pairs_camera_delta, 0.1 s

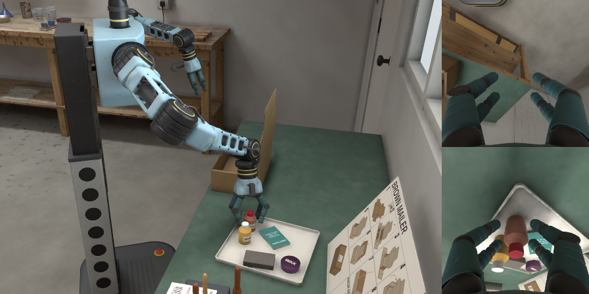R 89 221 1355, 6 98 20, 97 -10 22, 45, tips 18 -30 131, 19 30 131, -19 30 131, -19 -30 131. L -96 -261 1896, 25 84 49, -25 -43 87, 52, tips 19 34 131, 19 -34 131, -19 -34 131, -19 34 131. Base. Camera 1619, 1 -89 -46

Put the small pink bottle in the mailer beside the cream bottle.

R: position x=+0 y=+0 z=+0 grip=-10 thumb thumb_x=+0 thumb_y=+5 thumb_z=+0 index index_x=+0 index_y=-5 index_z=+0 middle middle_x=+0 middle_y=-6 middle_z=+0 ring ring_x=+0 ring_y=+5 ring_z=+0 | L: position x=+0 y=+0 z=+0 grip=+1 thumb thumb_x=+0 thumb_y=+0 thumb_z=+0 index index_x=+0 index_y=-1 index_z=+0 middle middle_x=+0 middle_y=+0 middle_z=+0 ring ring_x=+0 ring_y=+0 ring_z=+0 | base forward=+0 left=+0 turn_left=+0.0
